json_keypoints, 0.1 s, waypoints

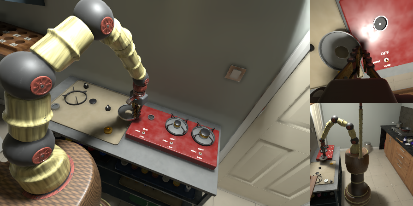R 536 -171 112, 0 1 -100, -30 -96 -1, 5. Base. Camera -166 -377 912, 72 11 -68, 28 -95 14
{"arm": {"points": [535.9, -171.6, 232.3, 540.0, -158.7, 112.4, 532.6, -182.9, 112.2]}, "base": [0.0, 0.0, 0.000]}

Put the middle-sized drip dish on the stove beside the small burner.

{"arm": {"points": [559.0, -222.1, 239.4, 561.7, -212.4, 119.4, 558.5, -232.1, 119.4]}, "base": [0.0, -0.4, 0.000]}
